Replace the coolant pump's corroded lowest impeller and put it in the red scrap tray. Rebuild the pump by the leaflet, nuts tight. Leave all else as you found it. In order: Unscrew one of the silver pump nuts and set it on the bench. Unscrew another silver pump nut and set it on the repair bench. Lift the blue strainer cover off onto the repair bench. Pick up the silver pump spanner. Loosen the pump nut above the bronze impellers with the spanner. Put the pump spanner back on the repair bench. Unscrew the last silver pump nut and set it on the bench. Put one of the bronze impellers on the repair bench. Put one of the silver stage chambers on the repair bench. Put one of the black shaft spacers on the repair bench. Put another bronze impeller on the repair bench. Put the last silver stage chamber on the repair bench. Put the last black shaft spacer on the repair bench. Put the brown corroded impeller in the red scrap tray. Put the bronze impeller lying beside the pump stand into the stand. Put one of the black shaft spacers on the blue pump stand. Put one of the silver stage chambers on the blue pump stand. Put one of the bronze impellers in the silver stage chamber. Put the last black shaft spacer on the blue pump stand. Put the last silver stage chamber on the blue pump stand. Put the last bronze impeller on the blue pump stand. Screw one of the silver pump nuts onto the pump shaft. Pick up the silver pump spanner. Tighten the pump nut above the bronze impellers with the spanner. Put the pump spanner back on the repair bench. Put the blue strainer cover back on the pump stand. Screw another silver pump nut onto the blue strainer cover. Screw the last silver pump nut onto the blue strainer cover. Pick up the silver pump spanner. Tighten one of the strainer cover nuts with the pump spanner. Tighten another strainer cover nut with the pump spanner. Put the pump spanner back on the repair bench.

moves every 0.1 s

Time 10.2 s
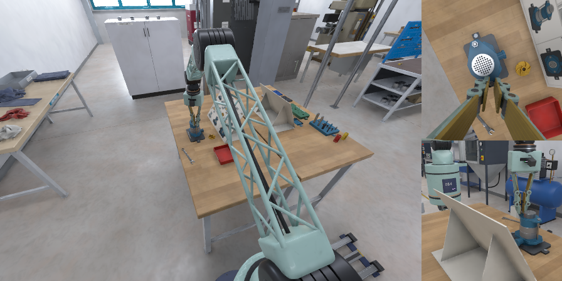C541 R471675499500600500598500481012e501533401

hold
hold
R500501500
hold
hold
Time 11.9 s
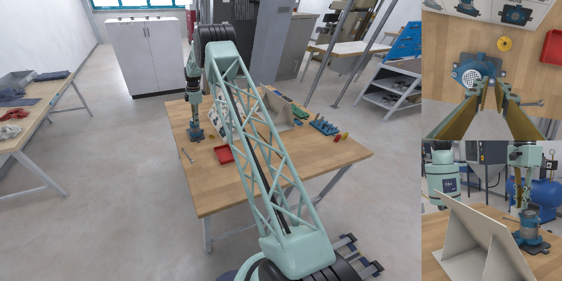C541 R471670499500600500529500404018e501530399

R500500500500541500500
R500500500500540500500
R500500500500540500500
R500500500500540500500
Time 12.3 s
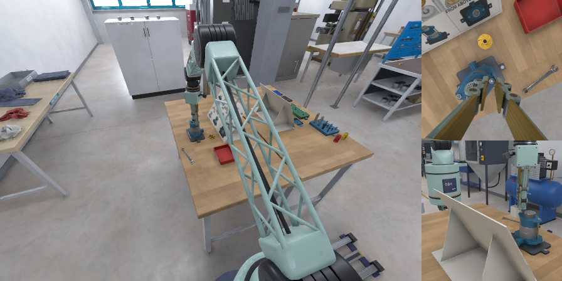C541 R471670499500600500467500406018e501530399

R500500500500540500500
R500500500500540500500
R500500500500540500500
R500500500500540500500
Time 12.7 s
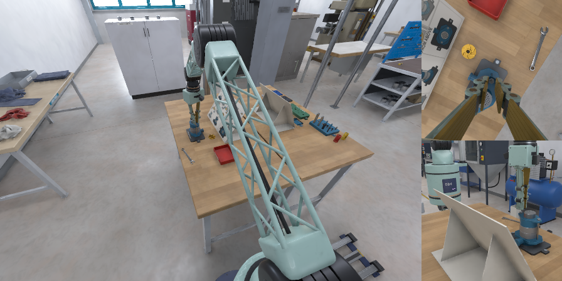C541 R471670499500600500418500442018e501530399

R500500500500540500500
R500500500500540500500
R500500500500540500500
R500500500500540500500
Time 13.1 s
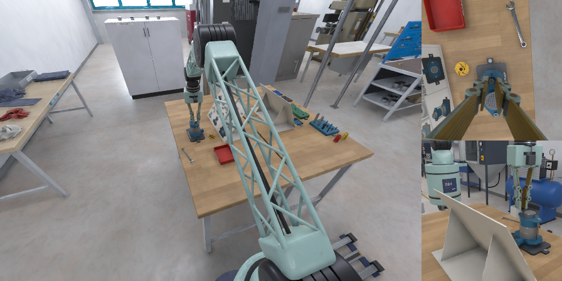C541 R471670499500600500400500501018e501530399

R500500500500540500500
R500500500500540500500
R500500500500540500500
R500500500500540500500
